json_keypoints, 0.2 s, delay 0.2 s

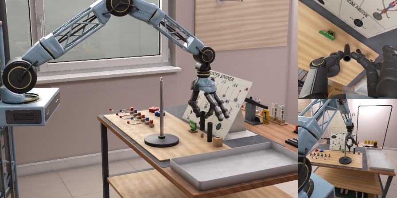R 837 205 125, 0 0 -100, 79 -61 0, 18, tips 0 -23 176, 30 108 170, 0 19 178, -30 109 169. Base. Camera 564 -1870 702, 1 97 -24, 100 -1 -1
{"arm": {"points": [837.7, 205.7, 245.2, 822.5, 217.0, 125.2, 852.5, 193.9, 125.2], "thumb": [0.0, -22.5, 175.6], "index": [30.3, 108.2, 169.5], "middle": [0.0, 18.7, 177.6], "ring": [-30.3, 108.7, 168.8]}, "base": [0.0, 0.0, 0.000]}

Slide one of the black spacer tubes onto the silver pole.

{"arm": {"points": [824.9, 201.5, 272.9, 814.7, 207.0, 152.9, 834.7, 195.4, 152.9], "thumb": [0.0, -14.5, 172.9], "index": [30.3, 99.0, 174.9], "middle": [0.0, 7.1, 173.1], "ring": [-30.3, 96.6, 175.1]}}
